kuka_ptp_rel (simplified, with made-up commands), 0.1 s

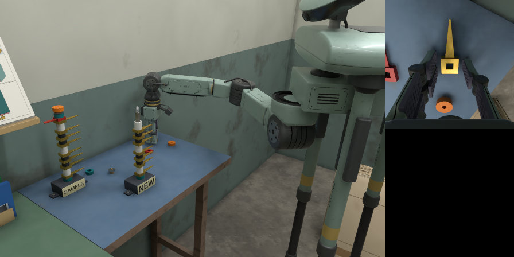R joints 75 92 -86 80 -89 94 -167, 711 -348 23, 0 0 -100, -16 -99 0, 38. Torso joints 592. Base. Camera 459 923 608, 6 -92 -39, -100 -8 3

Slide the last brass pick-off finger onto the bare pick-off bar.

GRIP(15.5)
